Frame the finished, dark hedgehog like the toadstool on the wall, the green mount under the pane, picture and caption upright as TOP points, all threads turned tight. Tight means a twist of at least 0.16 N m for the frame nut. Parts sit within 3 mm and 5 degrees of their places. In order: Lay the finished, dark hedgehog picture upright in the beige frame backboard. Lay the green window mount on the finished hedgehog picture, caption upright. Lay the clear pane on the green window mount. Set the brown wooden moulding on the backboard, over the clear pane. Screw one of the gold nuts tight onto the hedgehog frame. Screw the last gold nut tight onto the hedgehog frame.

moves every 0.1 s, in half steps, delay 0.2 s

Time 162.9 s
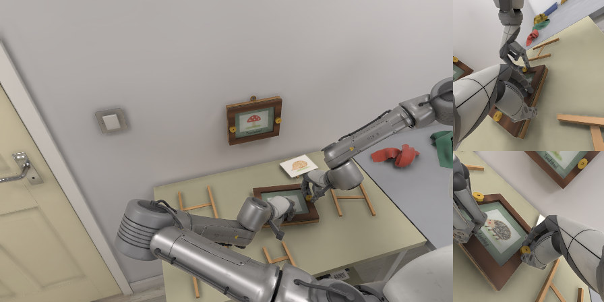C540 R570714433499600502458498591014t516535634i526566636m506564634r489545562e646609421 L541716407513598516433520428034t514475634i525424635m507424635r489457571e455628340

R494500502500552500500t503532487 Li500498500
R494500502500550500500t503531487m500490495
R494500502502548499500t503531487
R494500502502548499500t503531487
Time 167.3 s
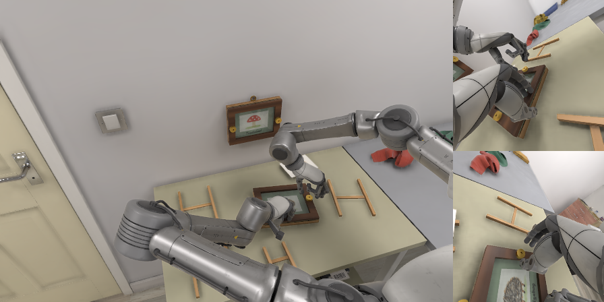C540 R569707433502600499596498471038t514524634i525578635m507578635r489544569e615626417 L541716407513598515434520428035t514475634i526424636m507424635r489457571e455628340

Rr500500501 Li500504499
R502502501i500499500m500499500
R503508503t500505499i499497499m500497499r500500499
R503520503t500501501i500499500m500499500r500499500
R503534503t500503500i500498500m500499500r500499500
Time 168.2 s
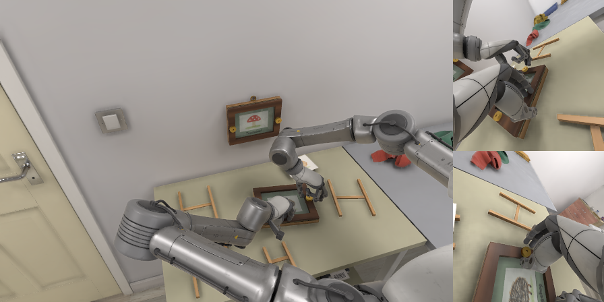C540 R569714434502600499596497471034t515526634i526576635m507577635r489543571e615630417 L541716407513598516433520428034t514475634i526425635m507424635r489457571e455628340

R500500500500502500500t500502500i500498500m500498500
Rt501506500i500494500m500494500
Rt501509500i500491500m500491500 Li500501500
Rt502510500i500489500m500490500
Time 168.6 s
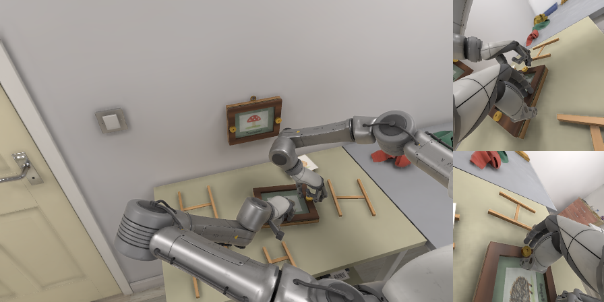C540 R569714434502600499595497470034t515526634i525575635m507576635r489543572e614630417 L541716407513598515433520428034t514475634i525425635m507424635r489457571e455628340

Ri500495500
Rt500506498i499497499m500498499r500500499
Rt502519492i498492496m499493495r500500497 Lm501498503
R502500499500504500500t503530487i498486494m499487493r500500497
R502500499500512500500t503528487i498485494r500500497
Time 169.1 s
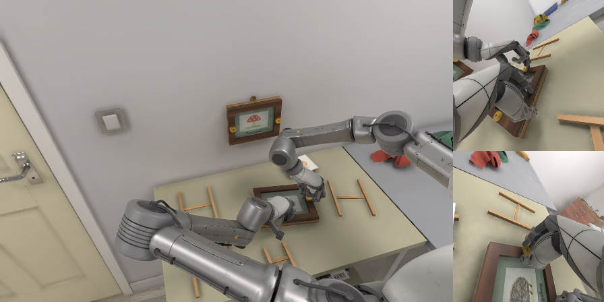C540 R569714434502600499595497470018t516534635i526568636m507568636r489543571e614630417 L541716407513598515433520428034t514475634i526425635m507424635r489457571e455628340

R502498499500522500500t503529488i498484495m500485494r500500497 Li499500500
R504498499500536500500t503529488r500500497
R504498499500548500500t502528488r500500497
R502498499500552500500t502526490i497488496m499486494r500501497
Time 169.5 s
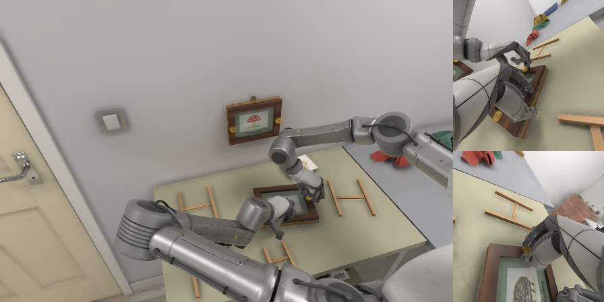C540 R569714434503600499592497461015t516536633i526567635m506568634r489543567e615632417 L541716407513598515433520428034t514475634i526425635m507424635r489457571e455628340

R499500498501552502500t503529488m499484493r500501497
R499498498499552502500t503529488i497489496r500501497 Li500499500
R499498498498548501500t502529488m498482492 Lm500497503
R499500498500530500500t502529488r500501498
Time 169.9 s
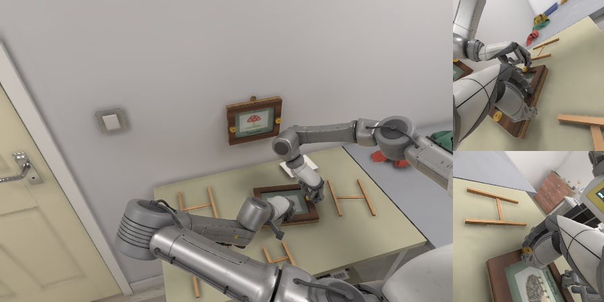C540 R570714434502600499571498430014t516536633i526564635m507569635r489544563e619636418 L541716407513598515433520428034t514475634i525425635m507424635r489457571e455628340

Rt502529488i497488495r500502499
Rt502529487 Li501499500
Rt502528487
R499500496499504502500t502528488
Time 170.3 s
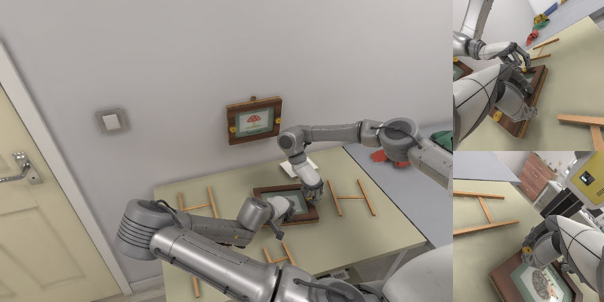C540 R570714434502600498554497416014t516536633i526564635m505568635r489546560e622639420 L541716407513598515433520428034t514475634i525425635m507424635r489457571e455628340

R499500496501518502500t502528488 Li500499501
R499498496500534500500t502528488
R497498497498540501500t502528488
R495500497499538502500t501527489i498491497
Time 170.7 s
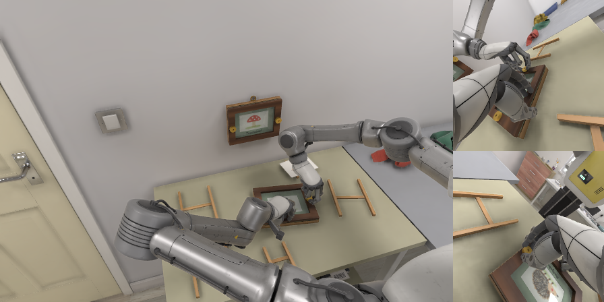C540 R570714434501600498551497414014t516537633i526564634m505568635r489547560e624639420 L541716407513598515433520428034t514475634i526425635m507424635r489457571e455628340

R495498495501524502500t501526489m501481491
Rt501526489
Rt501526489i498493497
Rt501526489 Li500498501
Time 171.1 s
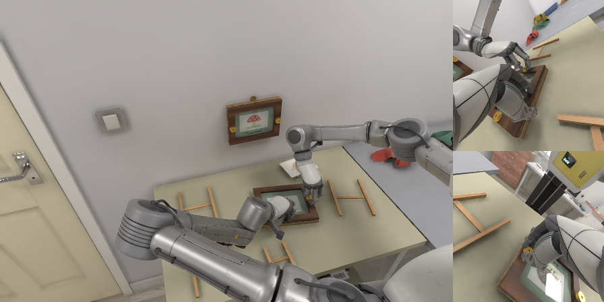C540 R571714434501600498526497403011t517538633i525561634m506570635r489547560e630641422 L542716407513598515433520428033t514475634i526425635m507425635r489457571e455628340

Rt500520492i499495498m498485494 Lm501496504
R488498495t500507498i500498499m499495498 Li500497501
R486498495t500499500i500501500m501500500
Rm501500500
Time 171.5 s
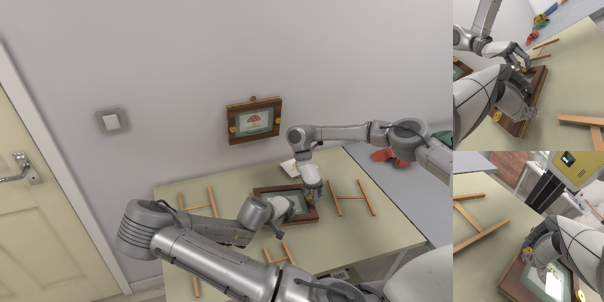C540 R570714434501600498525497403012t517538633i526561634m507570635r489547560e630641422 L541715407513598515433520428034t514475634i526425636m507425635r489457571e455628340

R488498495t500499500i499500500m500500499 Li501497500
R491496496i498498499
R496490499t500499499i498498499m500503500 Lm500496503
R498480499t499494500i499504499m500507501r500499503 Li499500500
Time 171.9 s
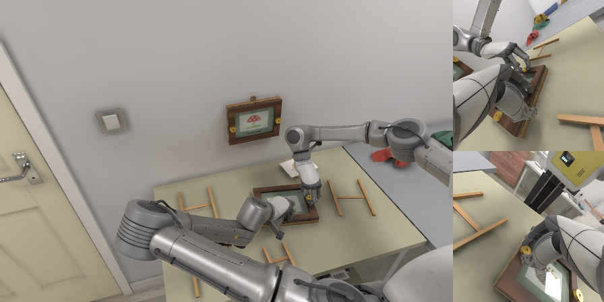C540 R569714434501600497525497403019t516534633i527568635m508571635r489547560e629641422 L541715407513598515433520428035t514475634i526424636m507424636r489457571e455628340

R500472500t498489500i499508499m500508500r500499506 Li499502500
R502472499t499491501i500510500m499505500r500499506
R502478499i500506501m499501500r500499505
R502488501m499499500r500498504 Li500503499m500497503
